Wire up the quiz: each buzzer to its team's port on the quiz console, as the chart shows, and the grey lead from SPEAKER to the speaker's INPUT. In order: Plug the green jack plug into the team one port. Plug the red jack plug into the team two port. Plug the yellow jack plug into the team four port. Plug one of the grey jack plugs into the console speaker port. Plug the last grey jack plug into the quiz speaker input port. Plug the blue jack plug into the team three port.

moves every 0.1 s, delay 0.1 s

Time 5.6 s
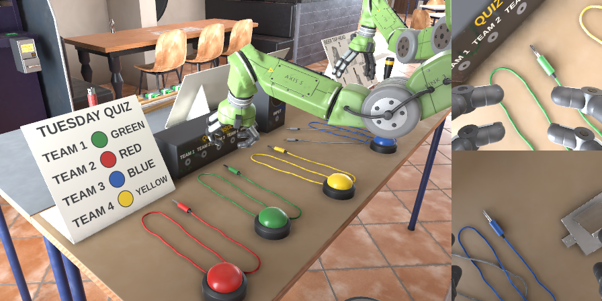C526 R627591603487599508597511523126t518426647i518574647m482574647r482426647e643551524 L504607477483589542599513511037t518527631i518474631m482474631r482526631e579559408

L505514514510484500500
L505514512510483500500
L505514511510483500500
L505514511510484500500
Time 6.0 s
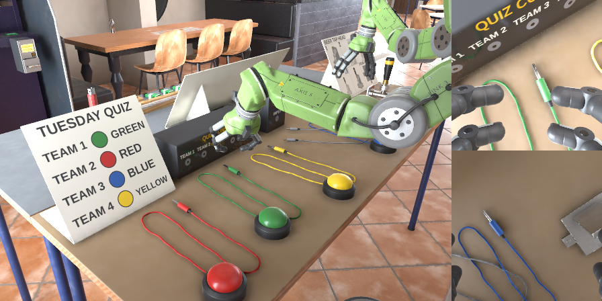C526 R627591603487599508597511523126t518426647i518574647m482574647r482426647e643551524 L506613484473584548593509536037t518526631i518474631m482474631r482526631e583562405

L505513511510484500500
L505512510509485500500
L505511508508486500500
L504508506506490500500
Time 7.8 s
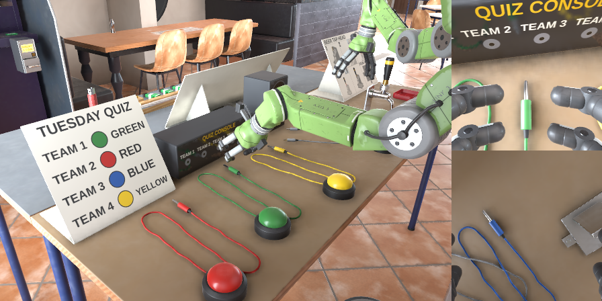C526 R627591603487599508597511523126t518426647i518574647m482574647r482426647e643551524 L508620490459575551578500563037t518526631i518474631m482474631r482526631e586564402

L499519501500499500500i500505500m500505500r500495500
L498522501501498500500t500497500i500505500m500505500r500495500
L499522500i500504500m500504500r500496500
L500518500t500498500i500503500m500503500r500497500
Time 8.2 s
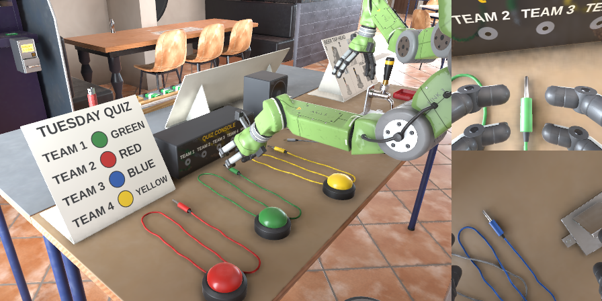C526 R627591603487599508597511523126t518426647i518574647m482574647r482426647e643551524 L507627491458575550577500564026t518521631i518479631m482479631r482521631e585566403

L500514499500500501500t500497500
L501510498t500499499i500505498m500505498r500495498
L501505498t500499500i500501500m500501500r500499500
Lt500499500
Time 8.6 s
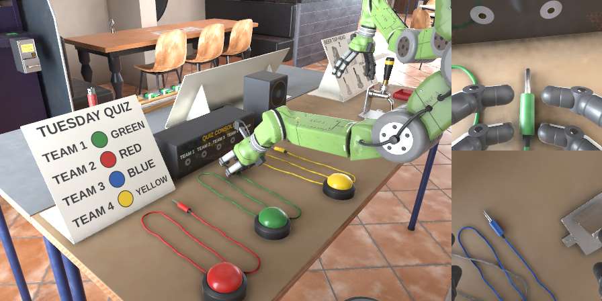C526 R627591603487599508597511523126t518426647i518574647m482574647r482426647e643551524 L507633491457575550576500565020t518519630i518483630m482483630r482517630e584567403

Li500498501m500498501r500502501
hold
Lm500507502r500493502
Lm500508501r500492501
L500500499m500510497r500490497
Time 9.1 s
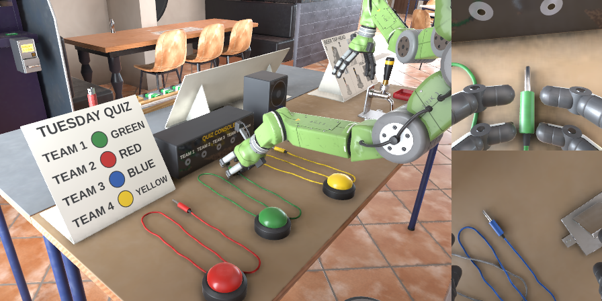C526 R627591603487599508597511523126t518426647i518574647m482574647r482426647e643551524 L507634491457575550576500565019t518518631i518482631m482485632r482515632e584567403

Lm500512494r500488494
Lm500512493r500488493
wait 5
L500491499
L500482499
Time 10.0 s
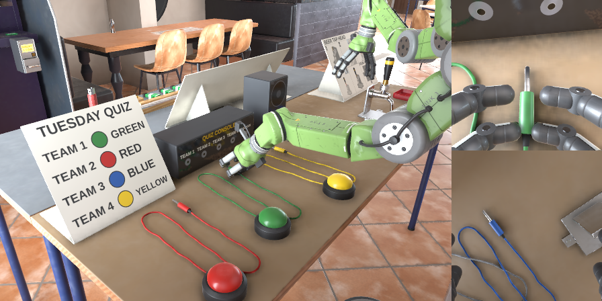C526 R627591603487599508597511523126t518426647i518574647m482574647r482426647e643551524 L507634491457575550576500565019t518518631i518482631m482488632r482512632e584567403

L500470499500498500500
L498464497500496500500
L489466488500495500500
L480474477500494500500
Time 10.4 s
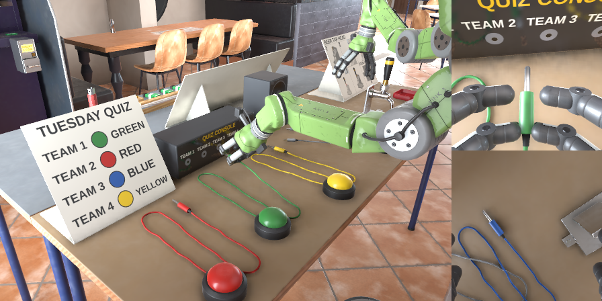C526 R627591603487599508597511523126t518426647i518574647m482574647r482426647e643551524 L507621490455575549574500567019t518518631i518482631m482488632r482512632e585565402

L472486468500494500500
L469495465500495500500
L469501471500495500500
L471503479500496500500
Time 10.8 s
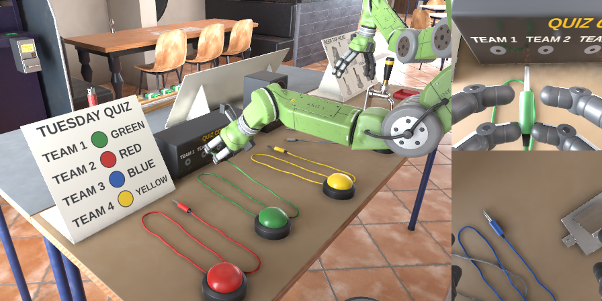C526 R627591603487599508597511523126t518426647i518574647m482574647r482426647e643551524 L493616477452575545568500573019t518518631i518482631m482488632r482512632e586563403

L478505492
L486505501500499501500
L493502504
hold
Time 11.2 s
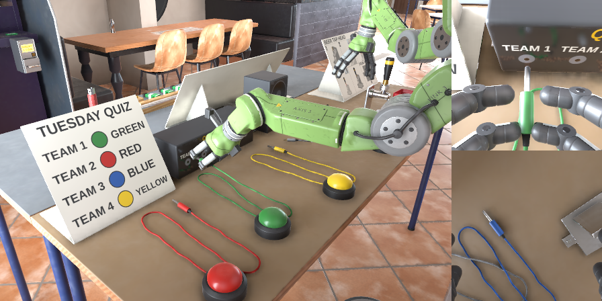C526 R627591603487599508597511523126t518426647i518574647m482574647r482426647e643551524 L486618476450575544566500575019t518518630i518482631m482488632r482512632e582564406

L501499499
hold
hold
hold
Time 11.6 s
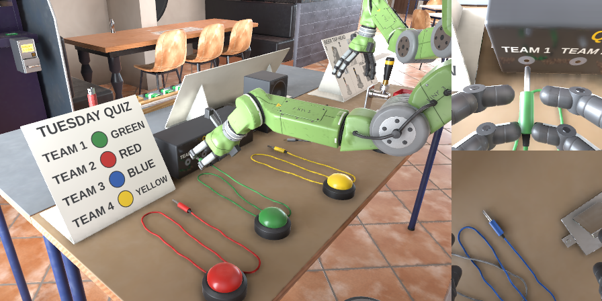C526 R627591603487599508597511523126t518426647i518574647m482574647r482426647e643551524 L487618476450575544566500575019t518518630i518482631m482488632r482512632e582564405

L497509501
L494516503499499499500
L492515505
L492509506
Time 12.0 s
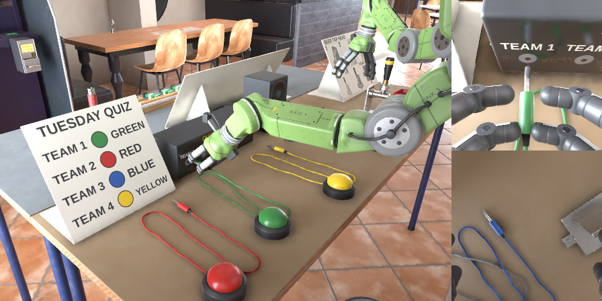C526 R627591603487599508597511523126t518426647i518574647m482574647r482426647e643551524 L484623477450575543566500575019t518518630i518482631m482488632r482512632e579565407

L493504505
L494500504
L494499504
L493499506
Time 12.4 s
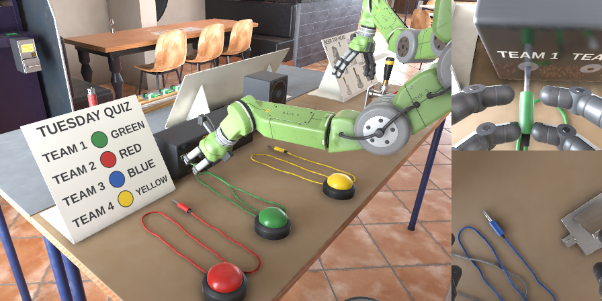C526 R627591603487599508597511523126t518426647i518574647m482574647r482426647e643551524 L482624479450575543566500575019t518518630i518482631m482488632r482512632e577565409

L491499507
L491499507
L493498505
hold
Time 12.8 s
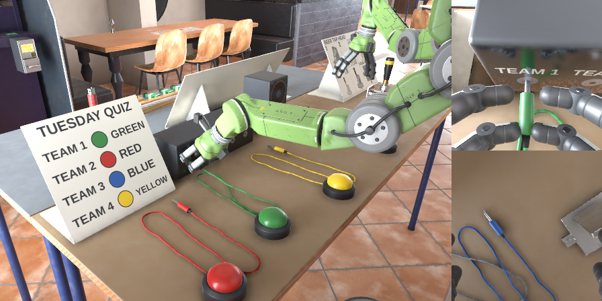C526 R628591602487599508597511523126t518426647i518574647m482574647r482426647e643551524 L479624482451576543566500575019t518518630i518482631m482488631r482512631e573565412

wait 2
Lm500506497r500494497
Lm500501500r500499500
L498499500t500501500i500499500m500499500r500501500
Lt500502500i500498500m500499500r500501500
L500500498t500501500i500499500m500499500r500501500
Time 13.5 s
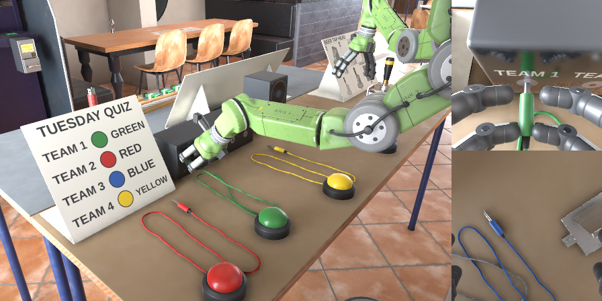C526 R627591603487599508597511523126t518426647i518574647m482574647r482426647e643551524 L479624482450576543566500575020t518518631i518482631m482487631r482513632e572565412

L502500497t500499500i500502500
L505500495t500499500i500502500
L508501492
L508501492
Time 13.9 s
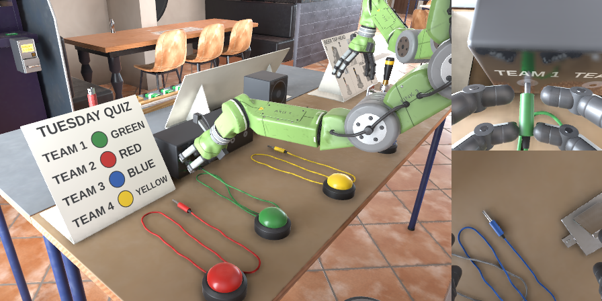C526 R627591603487599508597511523126t518426647i518574647m482574647r482426647e643551524 L479624482450575543566500575020t518518631i518482631m482486631r482514632e573565412

Lm500499500r500501500
Lt500499500m500497499r500503499
hold
L500500499
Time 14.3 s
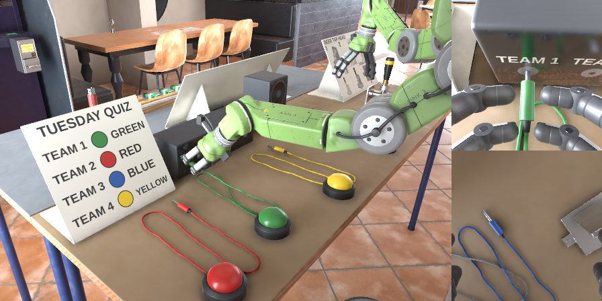C526 R627591602487599508597511523126t518426647i518574647m482574647r482426647e643551524 L481625480450575543566500575019t518518631i518483631m482485631r482515631e575565410

hold
hold
L501500498
hold
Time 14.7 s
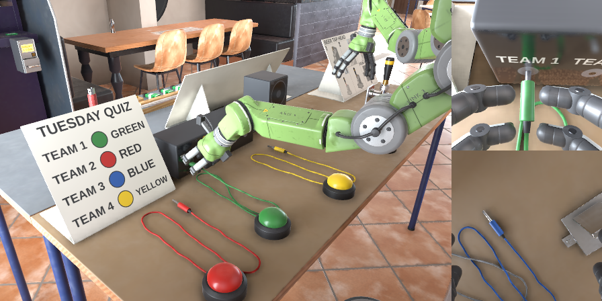C526 R627591603487599508597511523126t518426647i518574647m482574647r482426647e643551524 L481625480450575543566500575018t518517631i518483631m482483631r482517631e575565410

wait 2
Lm500507502r500493502
Lm500509498r500490498
Lm500510497r500490497
Lm500511495r500489495
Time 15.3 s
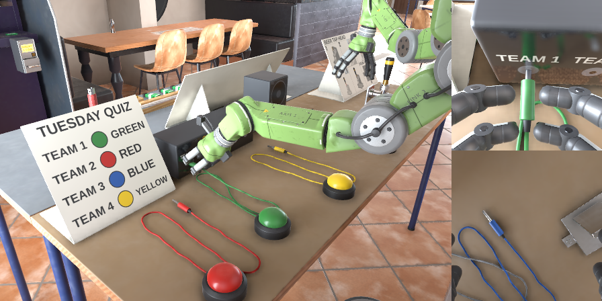C526 R627591603487599508597511523126t518426647i518574647m482574647r482426647e643551524 L481625480450575543566500575018t518517631i518483631m482490630r482510631e575566410

Lm500510496r500490495
Lm500511495r500489494
hold
Lm500510494
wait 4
L500499500
hold
hold
hold
L497500501
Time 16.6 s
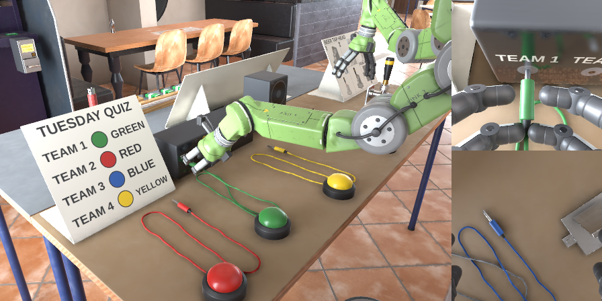C526 R627591603487599508597511523126t518426647i518574647m482574647r482426647e643551524 L481625480450575543566500575018t518517631i518483631m482491630r482509631e575566410

L495500503
L493499505
L491498507
L490498508
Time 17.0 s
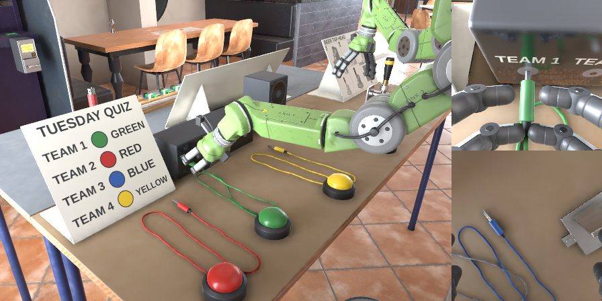C526 R628591602487599508597511523126t518426647i518574647m482574647r482426647e643551524 L481626480451576543566500575018t518517631i518483631m482491630r482509630e574566411

L490497508
L490498508
L490498507
L492497505
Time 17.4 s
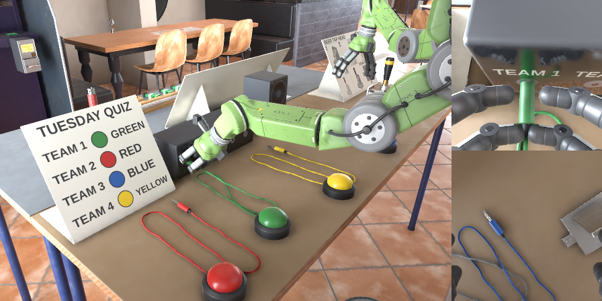C526 R627591602487599508597511523126t518426647i518574647m482574647r482426647e643551524 L478626483451576542566500575018t518517631i518483631m482491629r482509629e571565413

L493496504
L497496501
L501496498
L503497496
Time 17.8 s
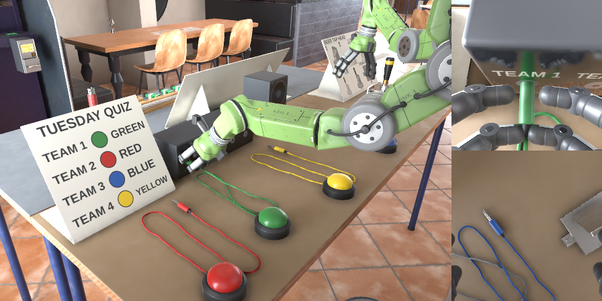C526 R628591602487599508597511523126t518426647i518574647m482574647r482426647e643551524 L478626483451576543566500575018t518517631i518483631m482491629r482509629e571565413

L505498495
hold
L504499496
hold
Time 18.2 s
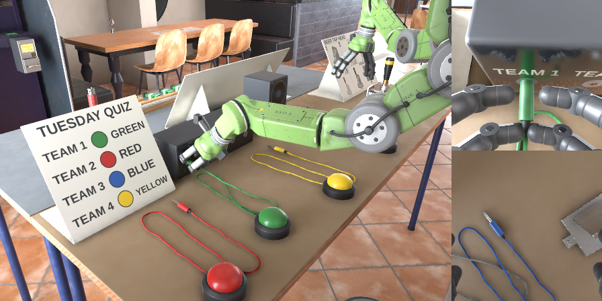C526 R627592603487599508597511523126t518426647i518574647m482574647r482426647e643551524 L479625482450575543566500575018t518517631i518483631m482491631r482509631e573565412

hold
L504501496t500499500i500501500m500493499r500507499
L505499495t500505500i500495500m500485499r500516499
L506491493t500510502i500491500m500477499r500523499
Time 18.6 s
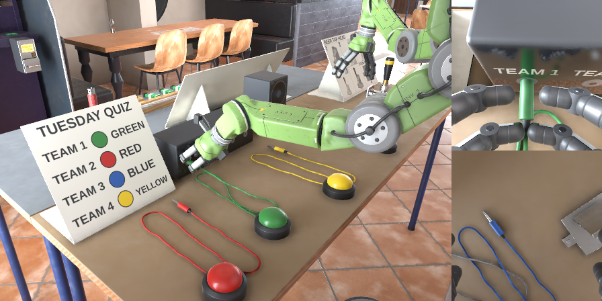C526 R627591603487599508597511523126t518426647i518574647m482574647r482426647e643551524 L480625482450575543566500575018t518517631i518483631m482489630r482511630e574565411

L502483491i500491500m500485501r500515501
L490483479500501500500t500505501m500494501r500505501
L476488467500502500500m500501501
L467492459500503500500t500500498m500502500
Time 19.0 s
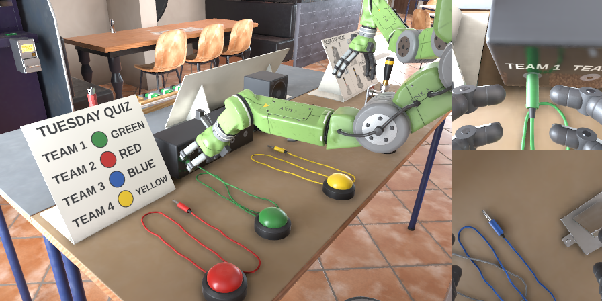C526 R628591602487599508597511523126t518426647i518574647m482574647r482426647e643551524 L479620477450575543566500575036t518526632i518474631m482472630r482528630e576564409

L465495456500503500500
L472495453500503500500
L485497451500503500500
L507500456500503500500
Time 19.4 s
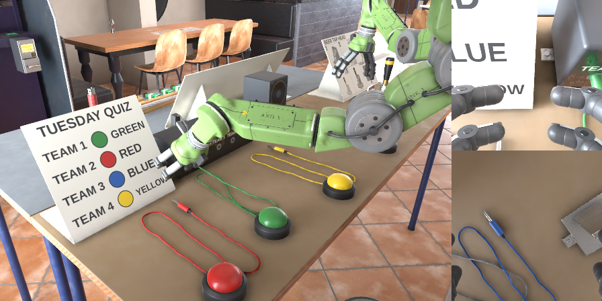C526 R627591603487599508597511523126t518426647i518574647m482574647r482426647e643551524 L466617460453575546569500572037t518526631i518473631m482473631r482527631e570564409

L526504463500502500500
L529509474
L520509484500501500500
L509507492
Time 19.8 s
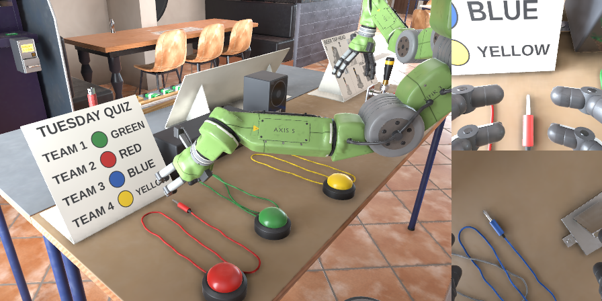C526 R628591602487599508597511523126t518426647i518574647m482574647r482426647e643551524 L473619444454575548572500570037t518526630i518473631m482473631r482527631e579564405

hold
hold
hold
L501505500t500498500i500503500m500503500r500497500
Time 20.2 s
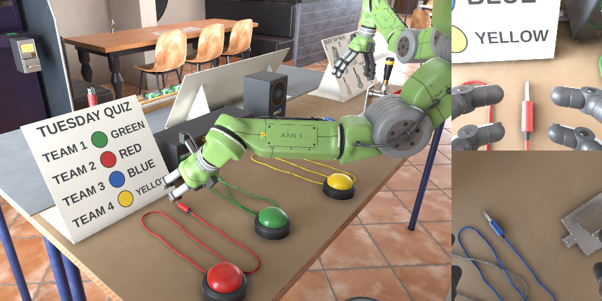C526 R627591603487599508597511523126t518426647i518574647m482574647r482426647e643551524 L474621443454575548572500569037t518526630i518473631m482473631r482527631e579565405

L501511500t500496500i500505500m500505500r500495500
L501518500500499500500t500496500i500505500m500505500r500495500
L500521501t500497500i500505500m500505500r500495500
L501522501t500498500i500505500m500505500r500495500
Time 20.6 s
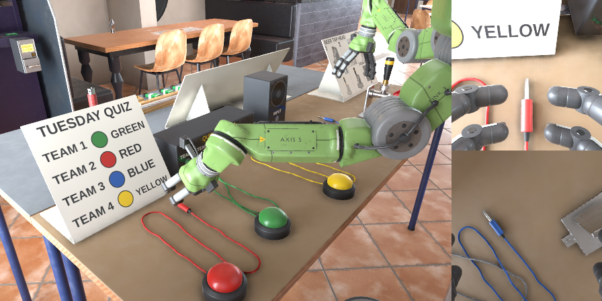C526 R627591603487599508597511523126t518426647i518574647m482574647r482426647e643551524 L475626443454575548572500570029t518523630i518478631m482478631r482522631e579566405

L500517500t500498500
L501514499t500497500
L500509498t500500499i500502499m500502499r500498499
L500505498t500497498i500506497m500506497r500493497
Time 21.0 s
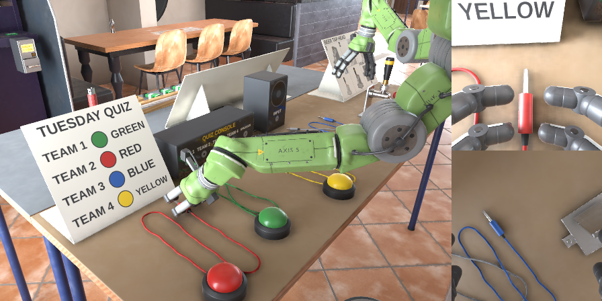C526 R627591603487599508597511523126t518426647i518574647m482574647r482426647e643551524 L475633443454575547572500570022t518520631i518482631m482482630r482518631e578567406

Lt500501500i500501500m500501500r500499500
Lt500497500i500503499m500503499r500497499
Lt500499502i500497502m500497502r500504502
Lt500499501i500497501r500503501
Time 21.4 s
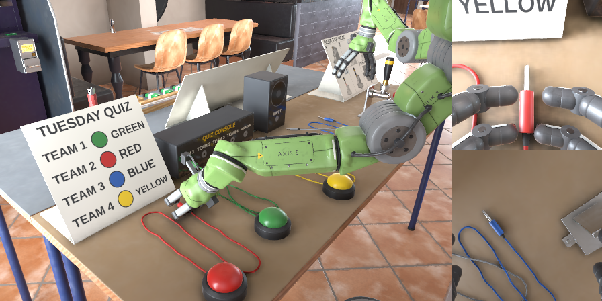C526 R627591603487599508597511523126t518426647i518574647m482574647r482426647e643551524 L474634443454575547572500570018t518519630i518485630m482485629r482515630e577568406

hold
Lm500507502r500493502
Lm500510498r500491498
Lm500510497r500490497
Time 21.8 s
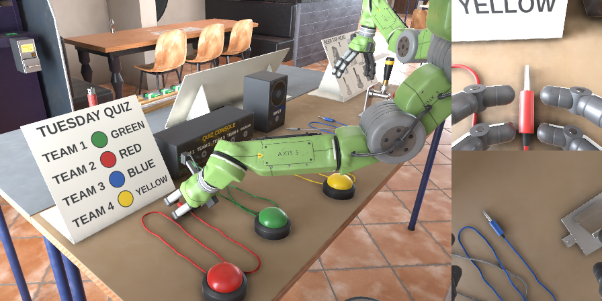C526 R627591603487599508597511523126t518426647i518574647m482574647r482426647e643551524 L474634443454575547572500570020t518518631i518482631m482484631r482516631e577568406

Lm500512494r500488494
Lm500512492r500488493
hold
Lr500488493
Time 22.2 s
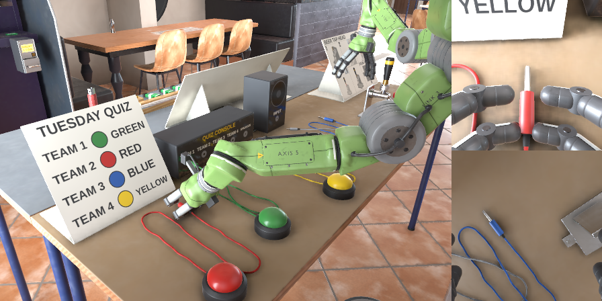C526 R627591603487599508597511523126t518426647i518574647m482574647r482426647e643551524 L474634443454575547572500570020t518518631i518482631m482488631r482513631e577568406

hold
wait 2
L498490502
L496480507500499500500
L496471520
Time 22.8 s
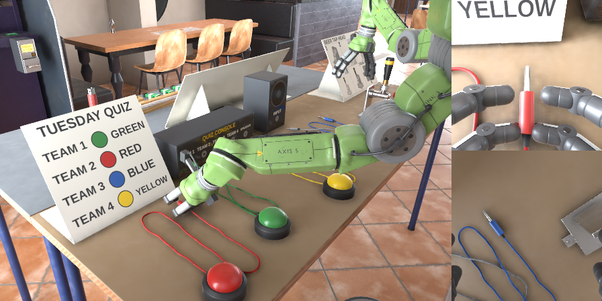C526 R627591602487599508597511523126t518426647i518574647m482574647r482426647e643551524 L474631444454575547572500570020t518518631i518482631m482488631r482512631e577567406

L500469534500498500500
L506471544500497501500
L515478547
L524486547501498501500
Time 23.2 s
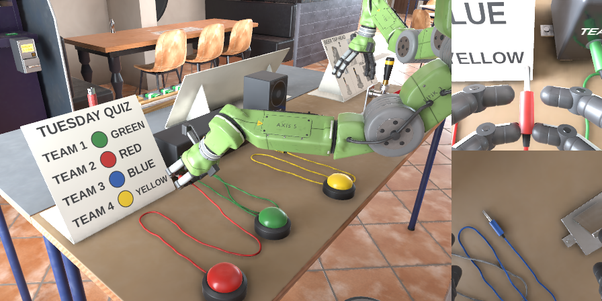C526 R627591603487599508597511523126t518426647i518574647m482574647r482426647e643551524 L475620459452575545569501572020t518518631i518482631m482488631r482512631e578565406

L532494546
L536499544501498500500
L535501542
L528507536501499500500
